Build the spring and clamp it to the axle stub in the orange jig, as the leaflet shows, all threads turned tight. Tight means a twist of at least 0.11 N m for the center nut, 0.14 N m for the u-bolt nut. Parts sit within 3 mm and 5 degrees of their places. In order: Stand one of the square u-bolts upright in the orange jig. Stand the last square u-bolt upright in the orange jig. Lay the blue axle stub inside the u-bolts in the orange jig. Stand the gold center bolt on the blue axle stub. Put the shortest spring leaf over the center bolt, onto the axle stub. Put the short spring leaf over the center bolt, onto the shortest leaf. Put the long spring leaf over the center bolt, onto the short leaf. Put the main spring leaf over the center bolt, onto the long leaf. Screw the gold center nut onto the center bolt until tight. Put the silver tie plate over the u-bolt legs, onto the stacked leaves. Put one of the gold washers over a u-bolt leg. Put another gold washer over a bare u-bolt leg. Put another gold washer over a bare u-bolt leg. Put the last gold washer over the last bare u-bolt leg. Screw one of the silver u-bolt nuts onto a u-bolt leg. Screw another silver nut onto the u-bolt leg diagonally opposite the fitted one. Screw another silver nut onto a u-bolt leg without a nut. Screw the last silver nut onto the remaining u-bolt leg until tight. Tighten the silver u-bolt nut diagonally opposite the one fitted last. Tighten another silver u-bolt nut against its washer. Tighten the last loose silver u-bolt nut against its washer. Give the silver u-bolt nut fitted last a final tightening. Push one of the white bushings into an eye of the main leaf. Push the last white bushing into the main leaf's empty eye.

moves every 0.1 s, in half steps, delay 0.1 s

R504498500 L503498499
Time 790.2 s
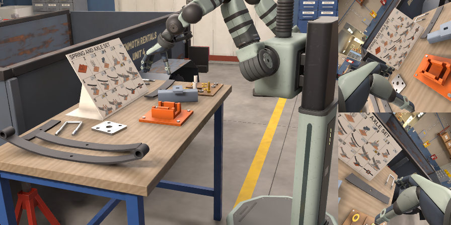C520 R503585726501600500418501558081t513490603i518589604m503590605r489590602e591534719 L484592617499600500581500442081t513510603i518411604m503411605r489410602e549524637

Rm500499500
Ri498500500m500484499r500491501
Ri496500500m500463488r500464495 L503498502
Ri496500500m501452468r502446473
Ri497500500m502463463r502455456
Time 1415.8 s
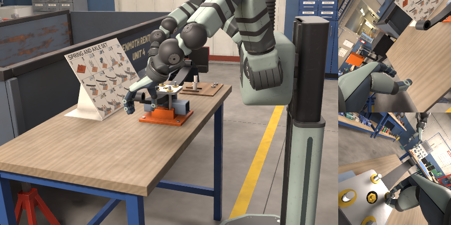C520 R483614637501600497477497403006t511526604i513552605m506537556r492534551e539534702 L476598527499600500594501465040t537478603i517425605m506425607r489426602e549513544

R501500498500606500500m500501498r500501498
R501500498500608500500
R503498499502608501500e496452388
R501500498501606503500
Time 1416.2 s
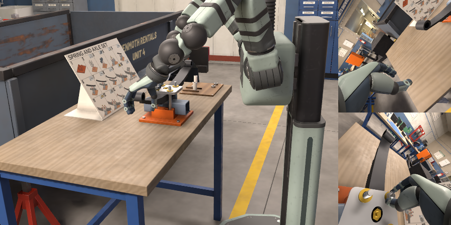C520 R483614637499600499415498447006t511526604i513552606m506537554r492534549e543525693 L476598527499600500594501465040t537478603i517425605m506425607r489426602e549513544

R501500498501606503500t504519493r500501499
R500498500500608500500
R500498500500608500500
R503498499499600502500
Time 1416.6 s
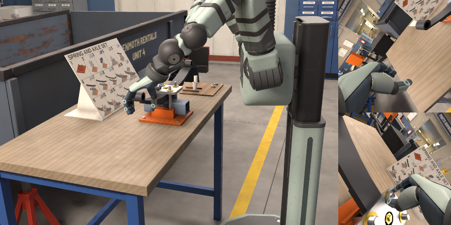C520 R482614638498600502405497531006t512526604i513552606m506538553r492535547e541520664 L476598526499600500594501465040t537478603i517425605m506425607r489426602e549513544

R503498499499564502500
hold
R503498502500504500500
hold
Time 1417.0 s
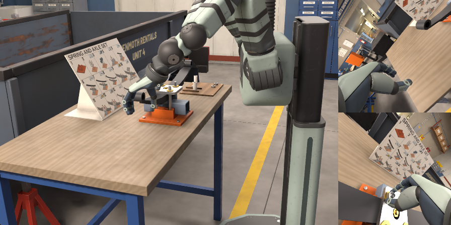C520 R482614637498600504430496572006t512526604i513552606m506538553r492536547e539523650 L476598526499600500594501465040t537478603i517425605m506425607r489426602e549513544

R503498499t503514496i503485495
Rt501505499i501495499
R502496501498496499500t499500500i500501500
R502494501498492499500t499499500
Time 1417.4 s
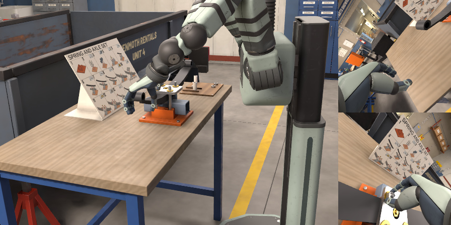C520 R482614638498600504431496572007t513526604i513553606m506538553r492536547e539523650 L476598526499600500594501465040t537478603i517425605m506425607r489426602e549513544

R502494501500484500500t500499500
R503492502500446500500t500499500i500500499
R503492502498406499500t500497500i499502500
R504494505498390499500t500494499i500506499m500499502r500499502
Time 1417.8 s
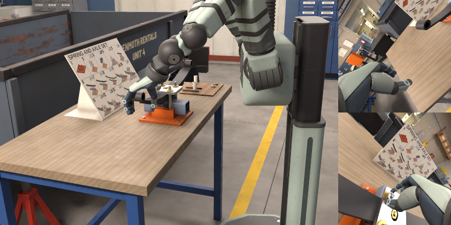C520 R482613637498600503418497557009t512524605i513555606m506538553r492536547e541521655 L476598526499600500594501465040t537478603i517425605m506425607r489426602e549513544

R504498505500390500500t500495500m500498504r500499504e507508645
R503498502500392500500m500498506r500498505
R502500501498394499500t500499500i500501500m500499506r500499505
R502500501498390499500t501500500i500499500m499501505r500499505
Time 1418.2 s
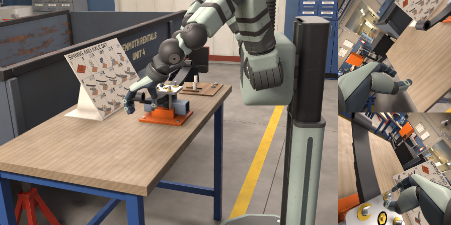C520 R483612637498600501400498490016t512520604i513560605m506536556r492535550e544521684 L476598527499600500594501465040t537478603i517425605m506425607r489426602e549513544

R502498501499384502500
R502498501499382502500m500500502r500500502
R501498503500380500500m500500501
R500500500500380500500
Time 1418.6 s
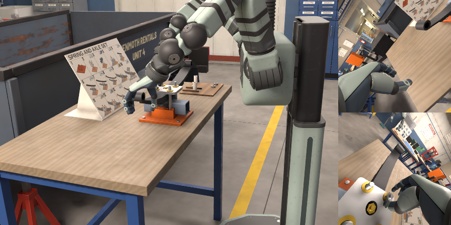C520 R483612637500600498447498415016t513519604i513560605m505536561r492533555e542532702 L476598527499600500594501465040t537478603i517425605m506425607r489426602e549513544

R501502498500382500500
R503504499500382500500
R503506502500382500500
R504504500500408500500
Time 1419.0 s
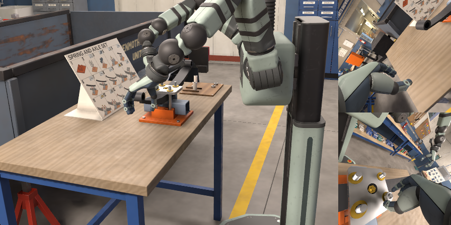C520 R482613637502600497531497405016t513519604i513560605m505536562r492533555e530537693 L476598527499600500594501465040t537478603i517425605m506425607r489426602e549513544

R504502500500450500500
R505500503500482500500
R505500503500494500500
hold
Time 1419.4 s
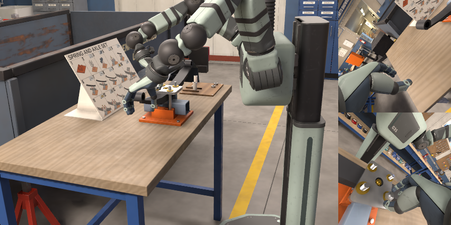C520 R482613637503600498569496427016t513519604i513560605m505536562r492533555e523540683 L476598526499600500594501465040t537478603i517425605m506425607r489426602e549513544

hold
Ri500501500
R501500503498498499500t500504500i500497500
R502500504498494499500t500505500i500496500
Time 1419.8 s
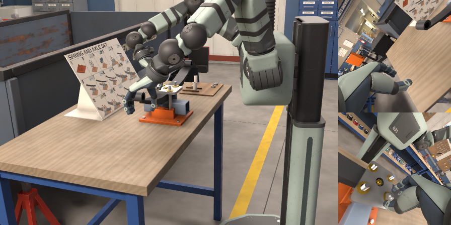C520 R482614637503600498570496428016t513519604i513560605m505536562r492533555e523540682 L476598526499600500594501465040t537478603i517425605m506425607r489426602e549513544

R502500504
Rt500504500i500496500
Rt500504500i500496500
R502498501500504500500i500496500
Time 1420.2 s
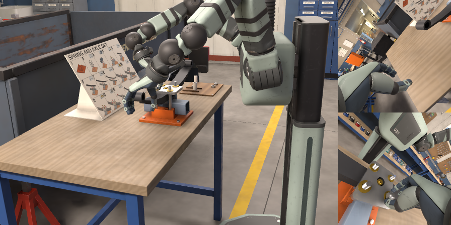C520 R482614637504600497572495430010t513523604i513557605m505536562r492533555e523540682 L476598526499600500594501465040t537478603i517425605m506425607r489426602e549513544

R502498501500510500500i500496500
R502500501500524500500t500505498i501494498
R504500500500560500500t501512496i502488496m500500498r500500498
R504500500500598500500t502519493i503483493m500500497e545488581
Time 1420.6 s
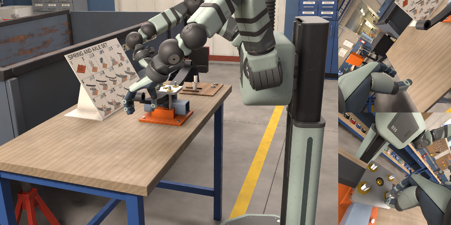C520 R482614637504600497565495424007t513525605i513554605m505536562r492533555e524540684 L476598526499600500594501465040t537478603i517425605m506425607r489426602e549513544

R503498502500616500500i502485495r500500497
R503498502500620500500m500500497
R503498499502620501500m500500497r500500498
R502498497502620501500i503484494r500500498e544476521
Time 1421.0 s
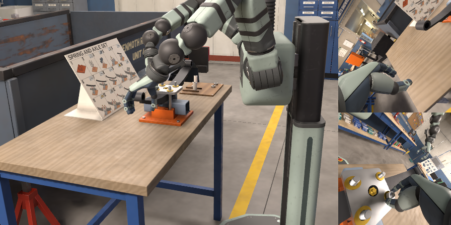C520 R482614637502600496493497400005t512527604i513553605m505536559r492534552e535537700 L476598527499600500594501465040t537478603i517425605m506425607r489426602e549513544

R501498498502618501500
R501500498500616500500t504517494m500500497r500500498
R501500498500612500500e490466434
R501498498502608501500t505517494r500501498e479468408
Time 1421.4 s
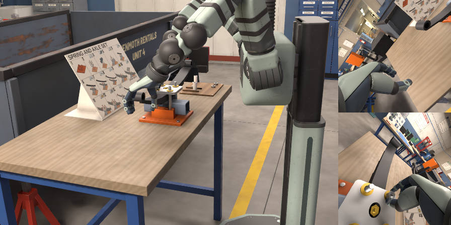C520 R483614638499600498426498432005t511527604i514553605m505536557r492534551e542529699 L476598527499600500594501465040t537478603i517425605m506425607r489426602e549513544

R499500497502606501500
R499498497502608501500m500501499r500501498
R499498497502612501500
R499498497502616501500
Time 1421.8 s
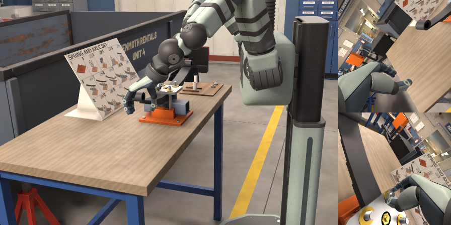C520 R482614638498600500400498505005t512527604i514553605m505536554r492534549e539522675 L476598527499600500594501465040t537478603i517425605m506425607r489426602e549513544

R502498497500598500500
R502498497500554500500t504518494m500501499r500501499
R503500499
hold
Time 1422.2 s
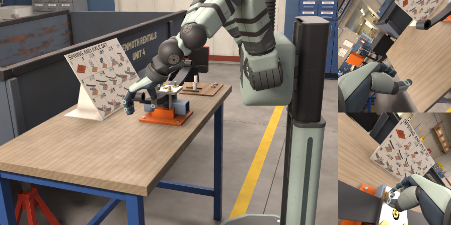C520 R482614638498600503430496571006t512526604i514553605m505538553r492535547e536525654 L476598526499600500594501465040t537478603i517425605m506425607r489426602e549513544

hold
hold
R501498498
R499498497
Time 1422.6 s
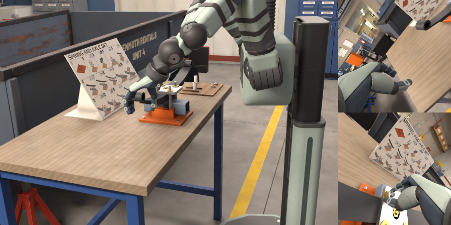C520 R482614638499600503430497572006t513527604i514553605m505538552r492536547e536525653 L476598527499600500594501465040t537478603i517425605m506425607r489426602e549513544

hold
Rt505517494r500501500
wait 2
Rt503510497i500491497
R501496498500498500500t500501500i500499500r500499500
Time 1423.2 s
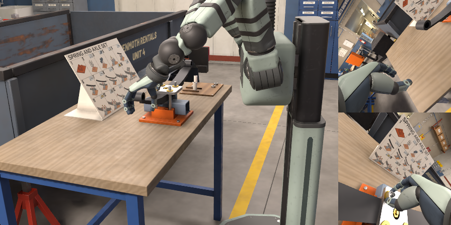C520 R482614638499600503430497572006t513527604i514553605m505538552r492537547e536525653 L476598526499600500594501465040t537478603i517425605m506425607r489426602e549513544

R501494498500494500500t500499500i500501500
R501492498499482502500
R502492501498444499500t500499500i501500500e510484561
R503492502498406499500t500499500i501500500e516482608
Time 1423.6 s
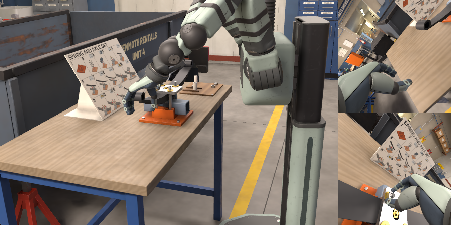C520 R482613637498600503426496567009t512525604i514555605m505538552r492536547e537524654 L476598526499600500594501465040t537478603i517425605m506425607r489426602e549513544

R504494505498390499500t500496500i500504500e517494637
R506498506498388499500t500495500m500499502r500500502
R503500502500388500500i499503500m500499505r500499504e517528640
R502500501499390502500i499501500r500498505e516538620
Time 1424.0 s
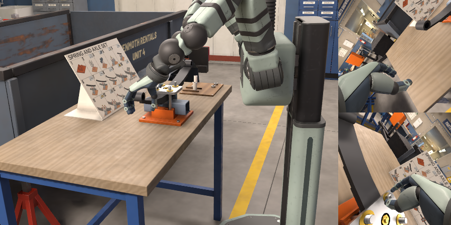C520 R482612637498600501400498500013t512522604i514558605m505538553r492536547e540523681 L476598527499600500594501465040t537478603i517425605m506425607r489426602e549513544

R502498501499390502500m500500505r500498505
R502498501498386499500m500500505r500499505
R502500501498382499500
R499498502499380502500m500500502
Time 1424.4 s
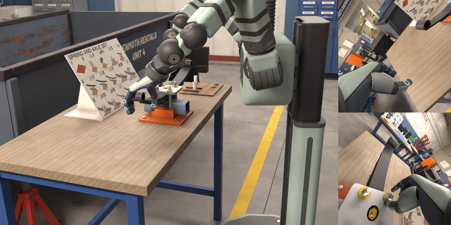C520 R482612637500600498431498427015t512520604i513559605m505537559r492533553e542532702 L476598526499600500594501465040t537478603i517425605m506425607r489426602e549513544

R499500502499380502500m500500501
R503500499499380502500m500500501
R503504499500380500500
R503506499500384500500
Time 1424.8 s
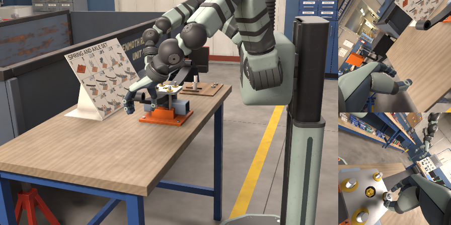C520 R482612637501600496512496401015t512520604i513559605m505537561r492534555e532538698 L476598527499600500594501465040t537478603i517425605m506425607r489426602e549513544

R504506500500414500500
R504502500500454500500
R505500503500482500500
hold
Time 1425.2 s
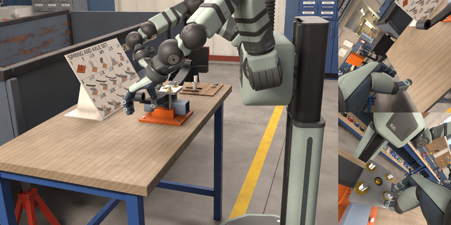C520 R482614637503600497567496426015t512520604i513559605m505537562r492534555e523540683 L476598526499600500594501465040t537478603i517425605m506425607r489426602e549513544

hold
hold
hold
hold
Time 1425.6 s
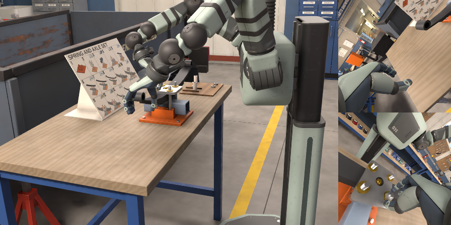C520 R482614637503600497569496428015t512520604i513559605m505537562r492534555e523540683 L476598526499600500594501465040t537478603i517425605m506425607r489426602e549513544

R503498502
R505498503
hold
hold
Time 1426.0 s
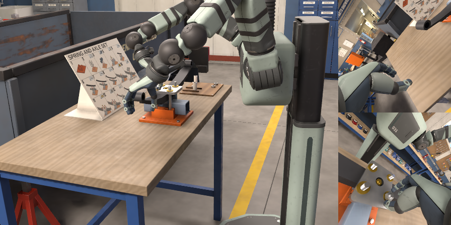C520 R482614637504600497569496428015t512520604i513559605m505537562r492534555e523540683 L476598526499600500594501465040t537478603i517425605m506425607r489426602e549513544

R502500504500488500500
R504500505500478500500t500504500i499496500
R503500502501484498500
Rt501505500i500495500
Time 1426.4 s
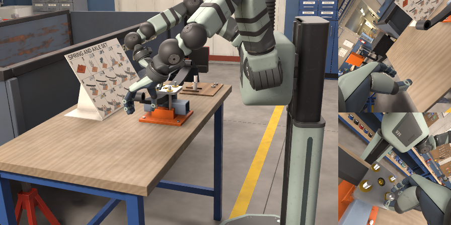C520 R482614638504600498576495435013t512522604i513557605m505537562r492534555e522541681 L476598526499600500594501465040t537478603i517425605m506425607r489426602e549513544

R503498502500500500500t500504500i500495500
R503498502499504502500t500504500i500495500
R503500502499512502500t500499500i500498500
R503500502500522500500t501506498i501493497
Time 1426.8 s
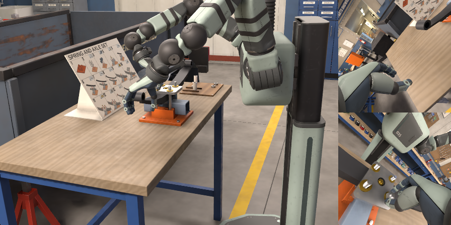C520 R482614637504600498575495435008t512525605i513554606m505537562r492534555e522541681 L476598526499600500594501465040t537478603i517425605m506425607r489426602e549513544

R502500501500554500500t502513496i502486495m500500497r500500498
R502500501500588500500t503519493i503483493
R503498502500604500500r500500497e550494589
R504498500500608500500t503519494m500500497
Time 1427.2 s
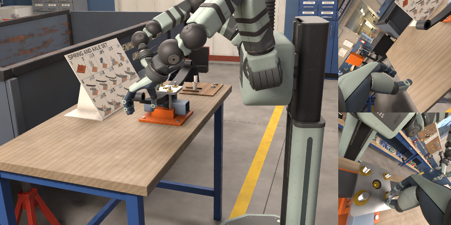C520 R482614637503600497546496411007t512525604i513551605m505537560r492534554e527539690 L476598526499600500594501465040t537478603i517425605m506425607r489426602e549513544

R504498500500608500500t503518494r500500498
R503498499500606500500m500500497r500500498
R503498499502606501500
R500498500502608501500m500500498r500500498
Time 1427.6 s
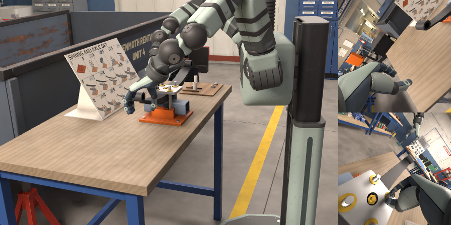C520 R483614637501600497460497408006t512526604i513552605m505537557r492534551e538537704 L476598527499600500594501465040t537478603i517425605m506425607r489426602e549513544

R500498500502608501500
R503500499502606501500m500500498r500501498e500452426
R503500499500606500500
R501498498500608500500
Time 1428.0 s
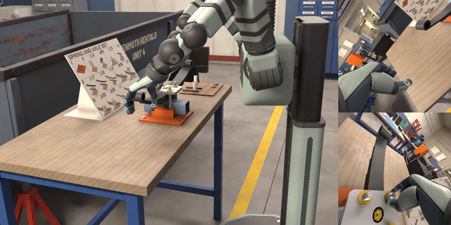C520 R483614638498600499411498454006t512526604i513552605m506537555r492534549e542528696 L476598526499600500594501465040t537478603i517425605m506425607r489426602e549513544

R500498500502608501500t503517494m500501498r500501499
R500498500502608501500
R500498500499608502500
R503498499499602502500
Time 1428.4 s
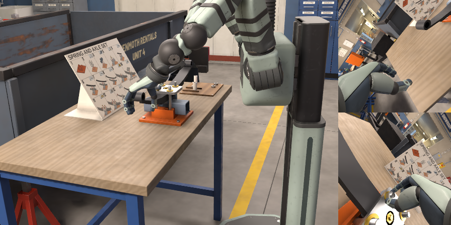C520 R482614638498600502408498539007t512526604i513552605m506538553r492535548e540521667 L476598526499600500594501465040t537478603i517425605m506425607r489426602e549513544

R503498499499566502500r500501499
R503498499500526500500
hold
hold
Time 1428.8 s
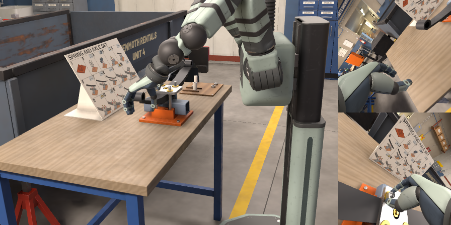C520 R482614638498600503430497572007t512526604i513552605m506538552r492536547e538524652 L476598526499600500594501465040t537478603i517425605m506425607r489426602e549513544

hold
R502496501500498500500t502513496i502487496
Rt501504499i501496499
R502494501500494500500t500499500i500501500
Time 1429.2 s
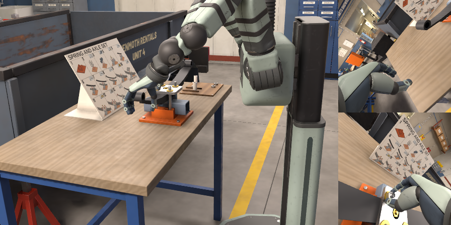C520 R482614638499600503430497571007t512526604i513552605m506538552r492536547e538524652 L476598526499600500594501465040t537478603i517425605m506425607r489426602e549513544

R502492501500482500500
R503490502498444499500t500499500
R502492504498406499500t500499500i500500499e516478608
R504494505497390501500t500497500i500502500e514492637
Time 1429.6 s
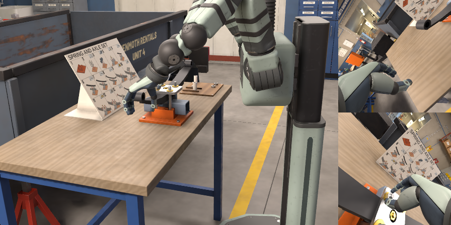C520 R482612637499600503413498548009t512524604i513554605m506538552r492536547e540522657 L476598526499600500594501465040t537478603i517425605m506425607r489426602e549513544

R504498505497392501500t500496500i500504500
R503500502500392500500i500503500
R502500501500392500500i500502500m500499504r500499504e511538619
R502498501500390500500i500501500m500499505
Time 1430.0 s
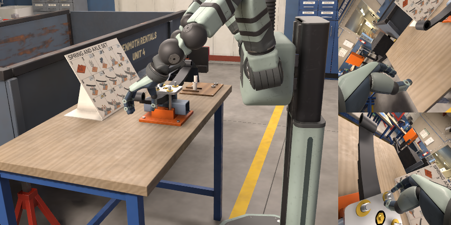C520 R482612637498600500404498471014t512521604i513557605m506538552r492536547e542523686 L476598527499600500594501465040t537478603i517425605m506425607r489426602e549513544

R502496501499386502500t501499500i500501500r500499504
R502498501499382502500m500500505r500499504
R501500503499380502500i500501500m500500505r500499504
R500500500500380500500r500499504
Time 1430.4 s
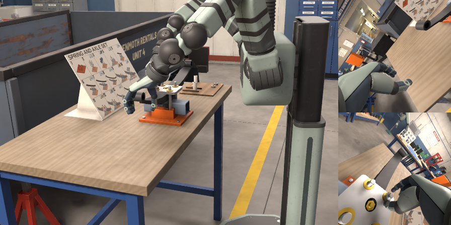C520 R483612637500600498447498415015t513520604i513558605m506537558r492535551e542532702 L476598527499600500594501465040t537478603i517425605m506425607r489426602e549513544

R501502498500380500500
R503504499500382500500
R504506500498382499500m500500501
R504504500498408499500
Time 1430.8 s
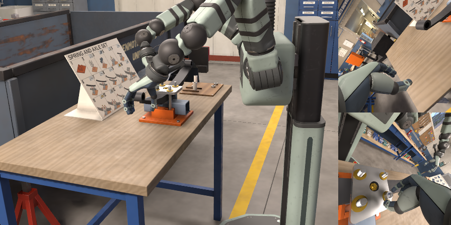C520 R482613637502600497541496409016t513520604i513559605m506537561r492534555e530537693 L476598526499600500594501465040t537478603i517425605m506425607r489426602e549513544

R504502500500450500500
R505500503500482500500
hold
R503500502500498500500
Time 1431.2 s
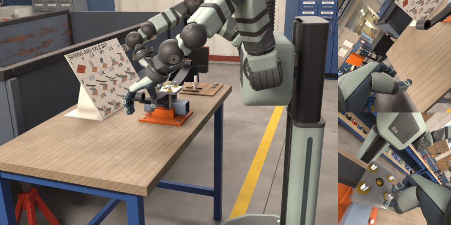C520 R482613637504600497569495428016t513520604i513559605m506537562r492534555e523540683 L476598526499600500594501465040t537478603i517425605m506425607r489426602e549513544

hold
hold
hold
Ri500501500
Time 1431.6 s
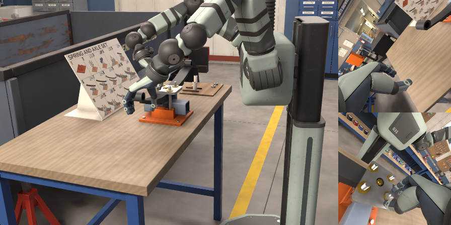C520 R482614637504600497570495429016t513520604i513559605m506537562r492534555e523540683 L476598526499600500594501465040t537478603i517425605m506425607r489426602e549513544

R502500501500494500500t500503500i500498500
R500500500502486501500t500504500i500497500
R500502500502488501500
Rt500504500i500497500
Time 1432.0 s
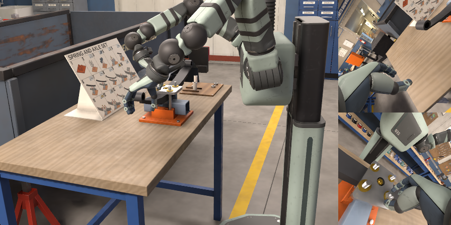C520 R482614637504600498574496433012t513522604i513557605m506537562r492534555e522541681 L476598526499600500594501465040t537478603i517425605m506425607r489426602e549513544

R503498502500502500500i500497500
R503498502500504500500t500503500i500497500
R503498502500510500500t500503500i500497500
R502500501500522500500t500498500i500498500
